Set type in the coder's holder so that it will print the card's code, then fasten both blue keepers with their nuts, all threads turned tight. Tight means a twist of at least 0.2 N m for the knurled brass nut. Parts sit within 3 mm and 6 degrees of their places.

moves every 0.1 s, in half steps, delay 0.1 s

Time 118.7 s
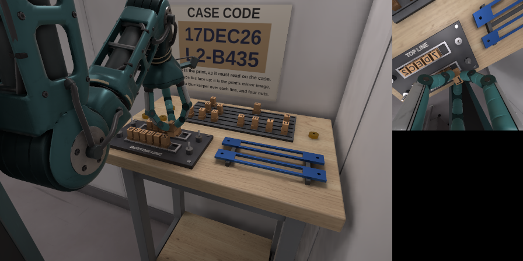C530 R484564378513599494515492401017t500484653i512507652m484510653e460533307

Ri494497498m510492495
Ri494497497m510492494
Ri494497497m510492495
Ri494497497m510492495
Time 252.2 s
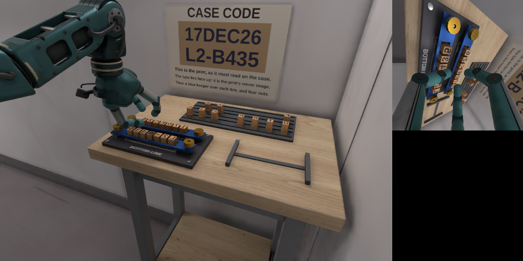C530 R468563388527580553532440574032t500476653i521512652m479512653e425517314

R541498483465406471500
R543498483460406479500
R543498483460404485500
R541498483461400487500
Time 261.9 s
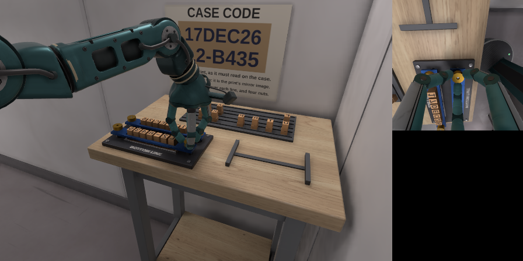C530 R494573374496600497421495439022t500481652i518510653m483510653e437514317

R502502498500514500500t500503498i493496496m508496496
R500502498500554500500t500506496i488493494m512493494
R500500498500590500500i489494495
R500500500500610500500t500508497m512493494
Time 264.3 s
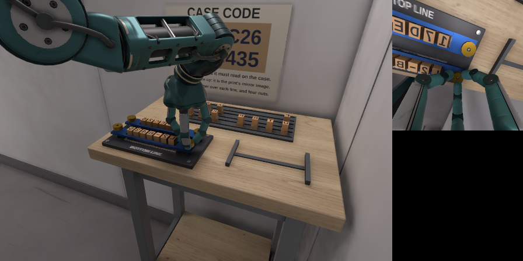C530 R494573373503600495567494426020t500482652i516509652m484509653e451507322

R502502500502620498500
R502500500500620498500
R502502500500616500500t500506497i494496497m508494496
R502502500500604498500t500502499i498499499m503498499
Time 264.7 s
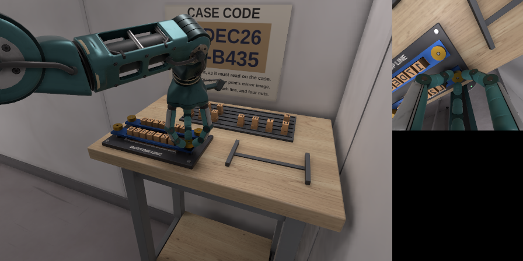C530 R494573374499600494486494401020t500482652i516509652m484509653e441513317

R502500500500586498500t500499500i501500500m499500500
R502500500502550498500t500498500
Rt500498500i501501500m499501500
Rt500497500i502501500m499501499
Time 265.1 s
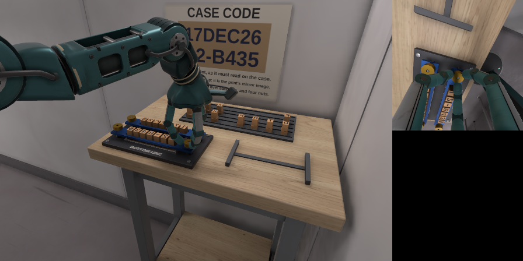C530 R495573374497600497439495421024t500481652i517510652m482510653e438514316

hold
Rm499501499
hold
R498502498
R496502498
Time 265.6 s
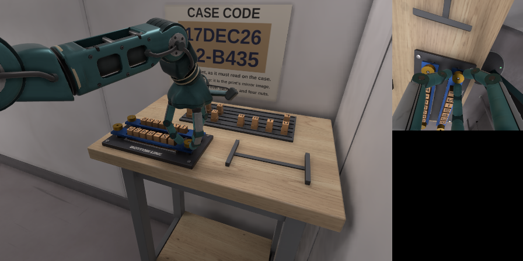C530 R495573374497600496439495421028t500478652i519511652m480511652e438514316

Rt500499500
Ri501500500
hold
hold
R500500500498456502500
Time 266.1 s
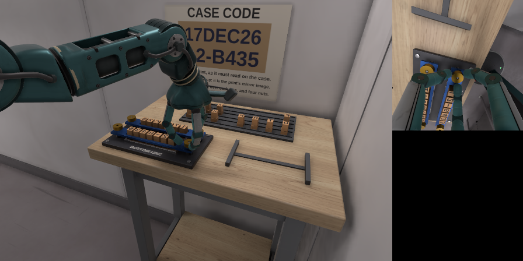C530 R494573373497600496439495421029t500477652i519511652m480511652e437514316

R500500498498412502500
R500500500500390500500
R500500500502384500500
R502500500502380500500
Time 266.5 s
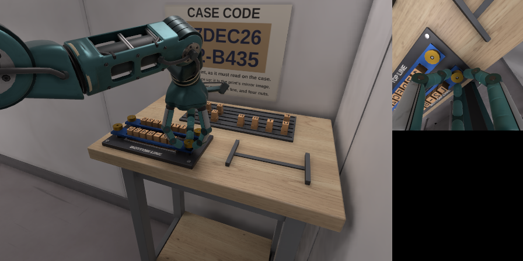C530 R494574373501600494508494401029t500477652i520511652m480511652e444512318

R502498502502380502500
R502498502500380502500
R500498500500380500500
R500500500500380500500
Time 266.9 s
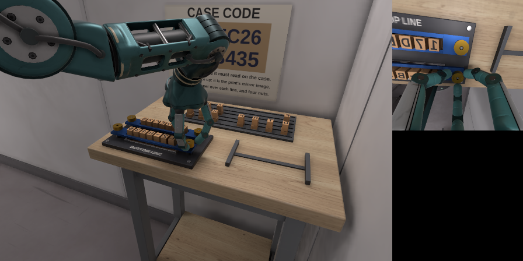C530 R494573373505600497582494443029t500477652i520511652m480511652e454504325

R500500500500382502500
R500498500498382502500
R500498500498380500500
R500498500498380500500
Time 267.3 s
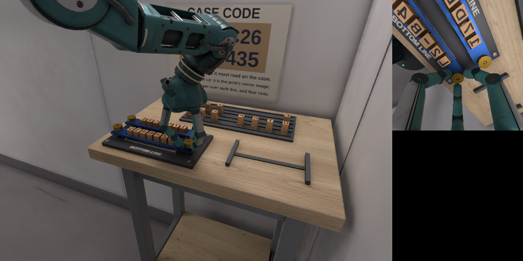C530 R494574373505600502596494527029t500477652i520511652m480511652e462492336

R500498500498380500500
R500498500500380500500
R500500500500380500500
R500500500498382498500
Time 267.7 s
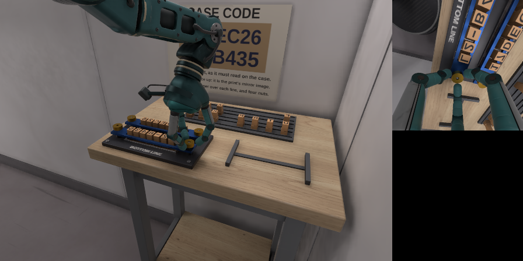C530 R494573373501600505540494591029t500477652i520511652m480511652e459490342

R500500500500382498500
R500502500500380498500
R500502500500380498500
R500500500500380498500
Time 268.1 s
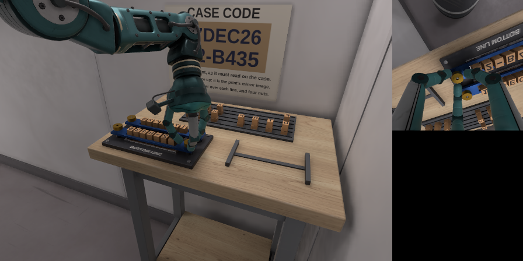C530 R494573373497600505456494590029t500477652i520511652m480511652e448501336

R500500500500380498500
R500500500500380498500
R500502500500380498500
R500502500502380500500
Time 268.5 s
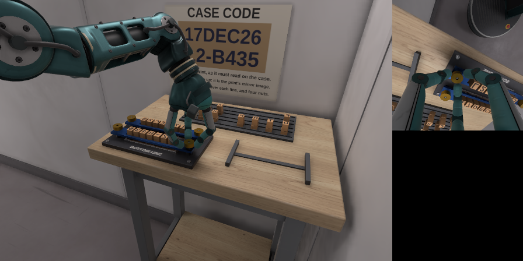C530 R494573373495600500403495523029t500477652i520511652m480511652e439510326

R500500500502382500500t500501500i499500500m501499500
R500500500502392500500t500505500i496498500m504498500
R500500502502410498500
R502500502502444498500t500505500i496498500m504498500
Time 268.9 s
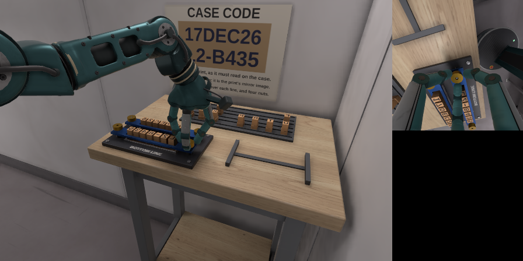C530 R494573373496600496415494448024t500480653i517510652m483510652e437514318

R500500500502478500500t500499500i499499500m504498500
Rt500502499i497498499m503498499
R498500500500502500500t500506497i493496496m507496496
R500500498500536500500t500508497i492495496m507496496
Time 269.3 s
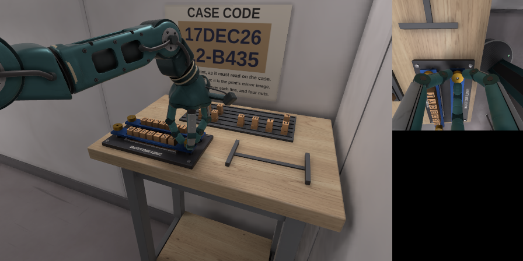C530 R494573373496600497420495440022t500480653i516510652m484509653e437514317

R498502498500578502500
R498500500500606502500m508496496
R498500500500616500500t500508497i492495496m509495495
R498500500498620498500i491495496m510494495
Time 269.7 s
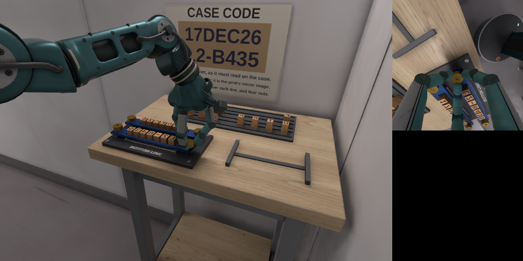C530 R494574373494600501400494504020t500481652i516509652m484509652e438512323

R498500500498620500500t500509496i490494495
R498500500498620500500m510494495
R498500500498620502500
R498500500498620502500
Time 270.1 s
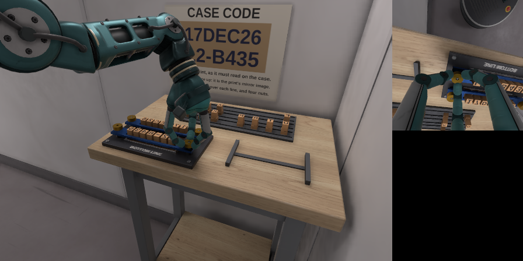C530 R494574373497600505440494580020t500482652i515509652m484509652e445504333

R500498500500620502500
R500498500500620500500
R500498500500618500500
R500500500500618502500
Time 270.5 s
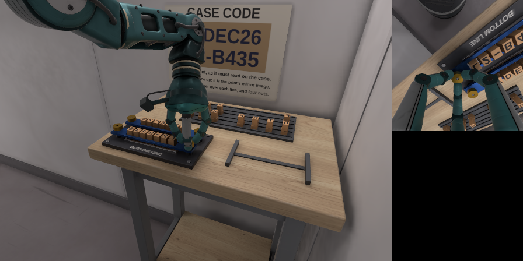C530 R494574373502600506523494597020t500482652i515509652m484509652e456493341

R500498500500620502500
R500498500500620500500
R500500500500620500500
R500500500500620500500
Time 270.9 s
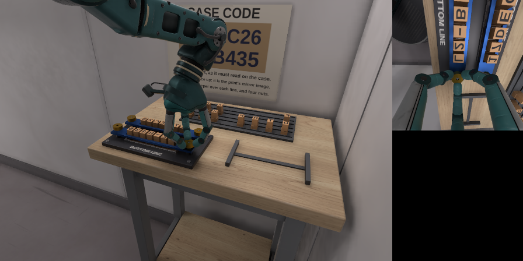C530 R494574373506600502590494544020t500482652i515509652m484509652e462490338

R500500500502618500500
R500500500502620500500
R500500498502620500500
R500500498502620500500
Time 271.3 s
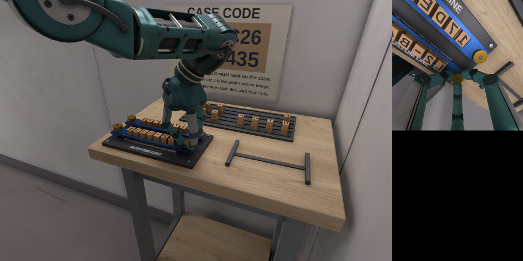C530 R494574374505600497591494459020t500482652i516509652m484509652e457500328

R500500498502620498500
R500500498500620498500
R498500498500620498500
R498500498500620498500
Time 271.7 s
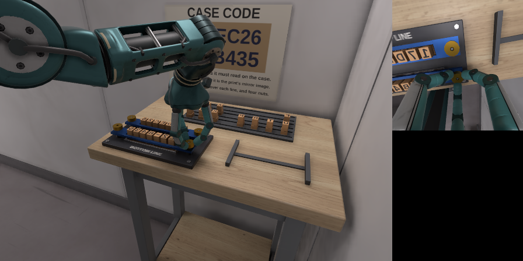C530 R494574374501600494526494404020t500482652i516509652m484509652e447510319

R498500498500618498500t500507497i491495496
R498500498500610498500t500504499i495498498m505497498
R498500498501596496500t500500499i500500501m499500500
R498500500501566496500t500499500i501500500
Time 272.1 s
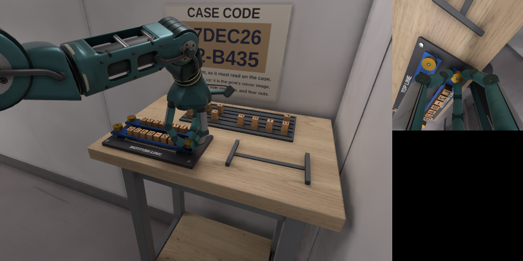C530 R494574373496600496450494414021t500481653i516509652m484509652e439514316

Rt500499500i501501500m498501500
R500500500498506498500t500498500i501501499m498501500
hold
hold
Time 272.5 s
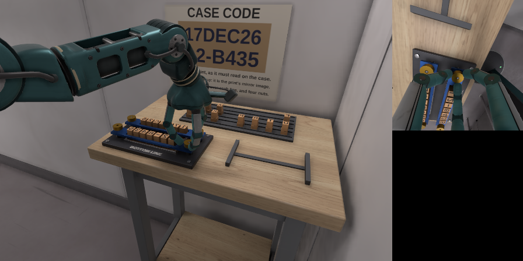C530 R494574374496600496439495421026t500478652i519511652m482510652e438514316

R500498498500472498500
R500498498500430498500
R500498498502400498500
R502500500504388501500m499500500
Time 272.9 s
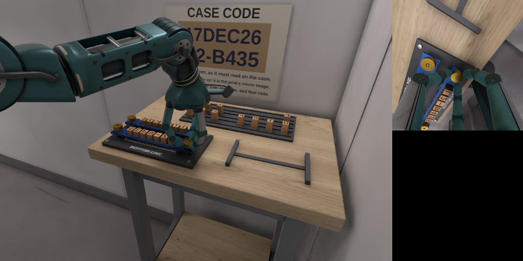C530 R494573373499600495478495403027t500478652i519511652m482511652e440513316

R502500500504382501500i501500500
R502500500504382502500
R502500500502382502500
R502500500502382502500
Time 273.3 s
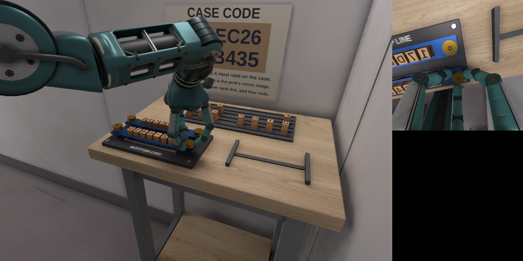C530 R494574373502600498560497420028t500478652i519511652m481511652e451507321

R502500500501382504500m499500500
R502502500501386504500t500499500
R500502500499406504500t500504500i497498500m504498500
R498500500500448502500
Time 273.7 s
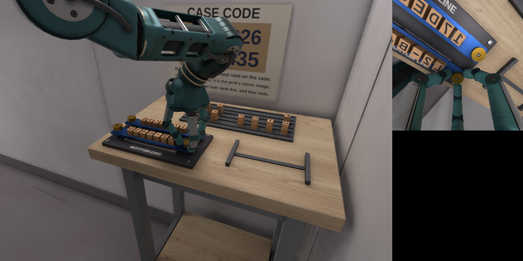C530 R494574373500600500599500487027t500478652i519511652m481511652e463493333

Rt500505500i496498500
Rt500505500i499499500m500500499
Rt500504498i494497497m507496497
R500500500t500509495i487492493m514492493
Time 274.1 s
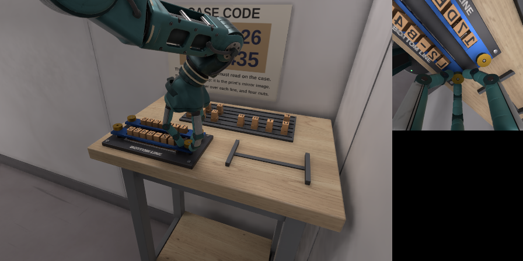C530 R494574373500600500600500494022t500482653i518510653m483510652e464492334

R500500500500514500500t500510494i484491491m516491492
R500500500500552500500t500509495i486492492m513493493
R500498500500584500500i487493493m513493493
R500498500500596500500t500511495i486492493m514492492
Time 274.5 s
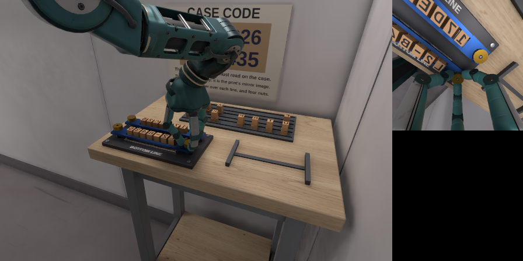C530 R494574373500600500592500461020t500482652i516509652m484509652e460498328

R500498500500596500500
R500498500500596498500t500512494i484491491m516491491
R500498500500598498500t500513493i483490490m517490490
R498498500502598498500
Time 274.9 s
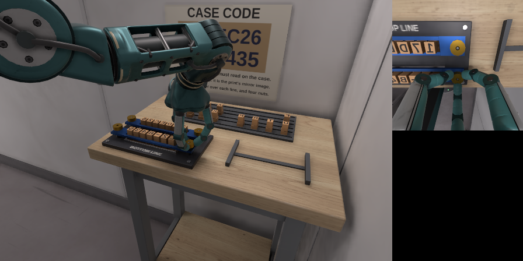C530 R494574373500600499544499410019t500482651i516509652m484509652e449509319

R500498500502598498500t500514494m518490490
R500498498500598500500
R500498498500584500500
R500498498500546498500
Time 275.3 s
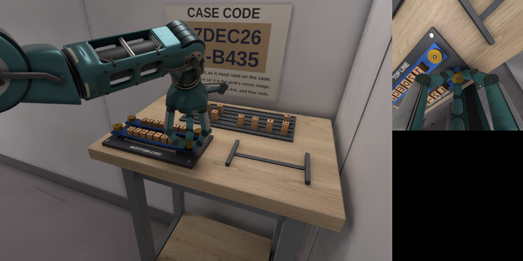C530 R494574374499600500479500402019t500483652i517510652m486508651e439514315

Rm516491491
hold
R502500496500502500500
hold
hold
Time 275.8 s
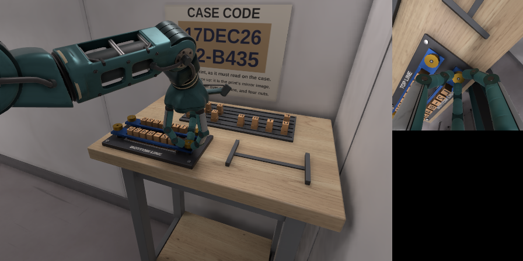C530 R494574374500600501472501404019t500483652i517510652m486508651e438514314

R501500496498540500500i481489489m516492491
R501500496498572500500
R498500498500556500500
R498500500500522500500i483490490m519490490
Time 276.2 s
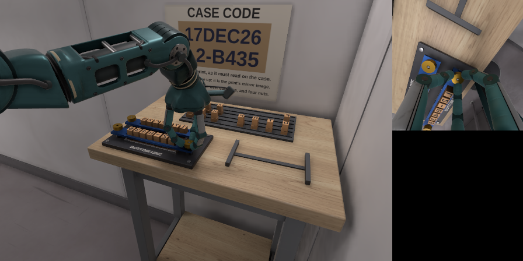C530 R495574373500600500445500417019t500483652i515509651m484509652e436515314

hold
hold
R500500500500502500500t500511495i487492493m513493493
Rt500504498i496497498m505498498
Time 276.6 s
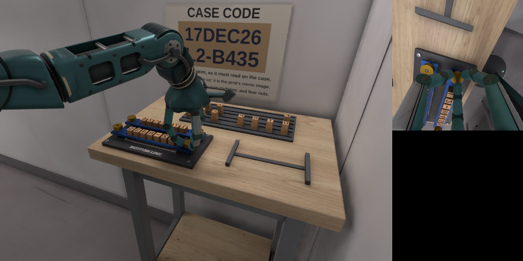C530 R494574373500600500441500419019t500482652i515509651m485509652e435515314

Rt500499500i501500500m499500500
Rt500499500i501501500m499501500
R500502502498502502500t500499500i502501500m498501500
R500500500t500498500i502501500m498501500
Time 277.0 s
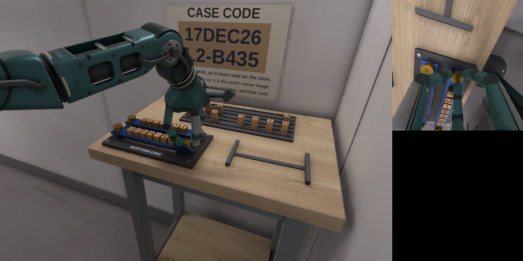C530 R494574373501600500441501419023t500480653i517510652m483510652e436515314

R500494500
R500486498
R498482500t500499500m499501500
R498484498t500499500i501501500
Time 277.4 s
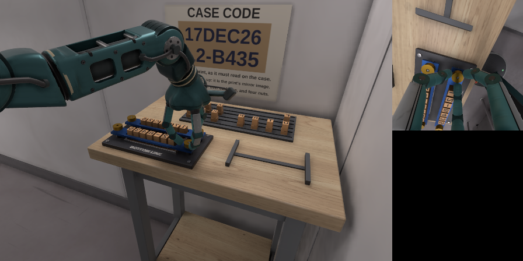C530 R494572373500600500440500420027t500478653i519511652m481511652e436515314

R500490500m499501500
Rt500499500
hold
hold
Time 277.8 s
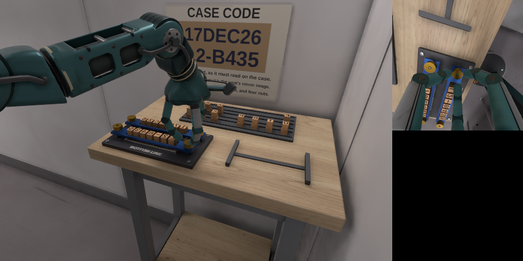C530 R494570373500600500440500420029t500477653i520511652m480511652e436515314

hold
Ri501500501
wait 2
B496500500
B485500500
R498498500 B474500500
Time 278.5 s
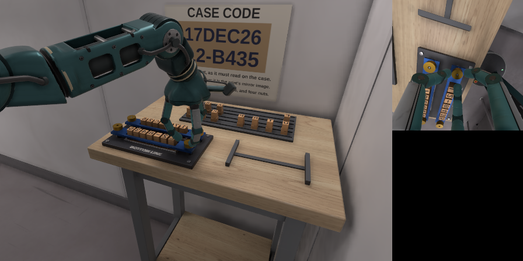C530 R493571373499600499440499420030t500477653i520512653m480511652e433515313

B471500500
B480500500
hold
hold
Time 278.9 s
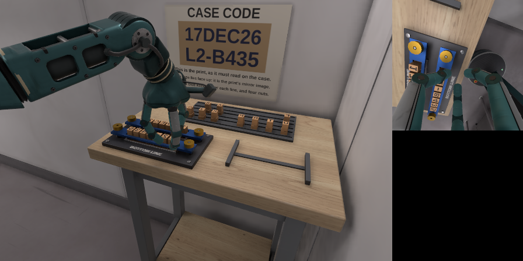C530 R482569368501600500440500420030t500477653i520512653m480511652e426515310

R517510506500500502500
hold
hold
hold
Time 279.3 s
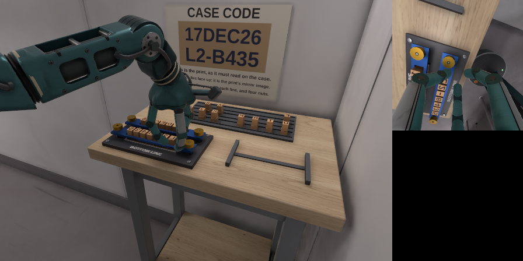C530 R486571370500600500440500420030t500477653i520512653m480511652e426515310

hold
hold
hold
R504500502t500499500m499501500
